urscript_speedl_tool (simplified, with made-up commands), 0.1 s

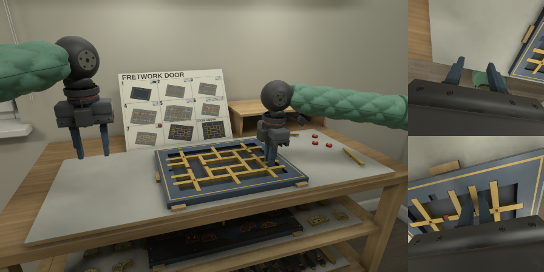R 203 380 697, 0 100 0, 28 0 -96, 11. L -260 260 528, 0 100 0, 96 0 28, 45. Base. Camera 416, 0 39 92, 100 1 0

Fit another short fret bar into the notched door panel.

right: speedl(in_tool([0.000, 0.000, 0.000, 0.00, 0.00, 0.00]), a=5)
right: rq_move(194)
left: speedl(in_tool([0.000, 0.000, 0.000, 0.00, 0.00, 0.00]), a=5)
left: rq_move(150)
set_base([0.000, 0.000, 0.00])
